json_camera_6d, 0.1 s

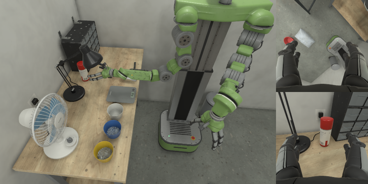R -335 -160 1272, -91 -11 41, 35 -73 58, 126, tips 18 -74 147, 18 74 147, -18 74 147, -18 -74 147. L 319 199 785, -3 67 74, -52 -64 56, 126, tips 18 74 147, 18 -74 147, -18 -74 147, -18 74 147. Camera 968, 0 -68 -73
{"right": {"position": [-0.335, -0.160, 1.272], "rotation": [-0.231, -0.671, -0.705, 0.352, -0.733, 0.582], "gripper": 0.126, "thumb": [0.018, -0.074, 0.147], "index": [0.018, 0.074, 0.147], "middle": [-0.018, 0.074, 0.147], "ring": [-0.018, -0.074, 0.147]}, "left": {"position": [0.319, 0.199, 0.785], "rotation": [-0.853, 0.366, -0.373, -0.521, -0.641, 0.563], "gripper": 0.126, "thumb": [0.018, 0.074, 0.147], "index": [0.018, -0.074, 0.147], "middle": [-0.018, -0.074, 0.147], "ring": [-0.018, 0.074, 0.147]}}

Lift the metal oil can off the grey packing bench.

{"right": {"position": [-0.353, -0.175, 1.290], "rotation": [-0.155, -0.713, -0.684, 0.372, -0.683, 0.629], "gripper": 0.126, "thumb": [0.018, -0.074, 0.147], "index": [0.018, 0.074, 0.147], "middle": [-0.018, 0.074, 0.147], "ring": [-0.018, -0.074, 0.147]}, "left": {"position": [0.320, 0.199, 0.784], "rotation": [-0.853, 0.365, -0.373, -0.521, -0.641, 0.564], "gripper": 0.126, "thumb": [0.018, 0.074, 0.147], "index": [0.018, -0.074, 0.147], "middle": [-0.018, -0.074, 0.147], "ring": [-0.018, 0.074, 0.147]}}
